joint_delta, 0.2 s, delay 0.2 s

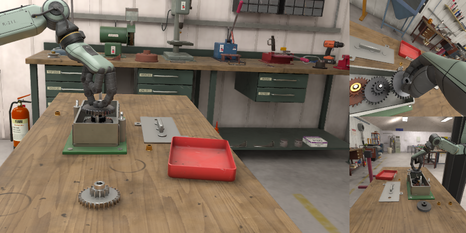R joints 52 -2 110 -27 -83 47, 300 -407 129, 0 0 -100, -20 -98 0, 19, tips 20 36 148, 30 74 149, 8 74 150, -13 51 68. Torso joints 833. Base. Camera -639 -775 364, 95 15 -26, 17 -98 6

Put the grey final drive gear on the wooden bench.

R586537499540503411485t502533487i497483494m499483492r500500500 B500500500
